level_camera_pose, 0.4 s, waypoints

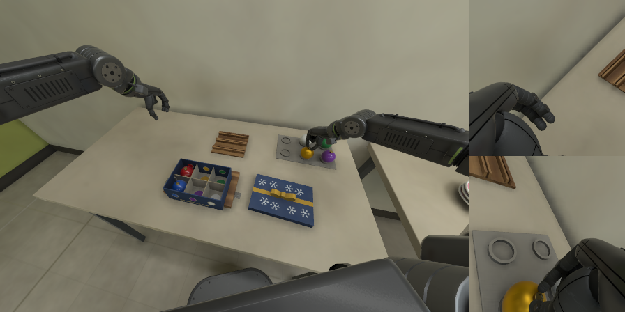R 312 457 457, -1 100 0, -43 0 90, 4, tips 13 26 105, 13 50 106, 5 36 62, -8 34 55, -18 33 50. L -255 304 468, 0 100 0, -29 0 -96, 38, tips 13 -14 104, 20 -64 105, 5 -64 105, -8 -34 56, -18 -33 50. Base. Camera 526, 0 75 66, 100 0 0
R578614364499600500457500590004t500500500i500500500m500500500r500500500l500500500 L436576367500600500471500404038t500500500i500500500m500500500r500500500l500500500 B500500500

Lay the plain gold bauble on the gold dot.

R578615364499600500457500590000t501509497i502489496m500500498r500500498l500501498 Lm500501500r500500501
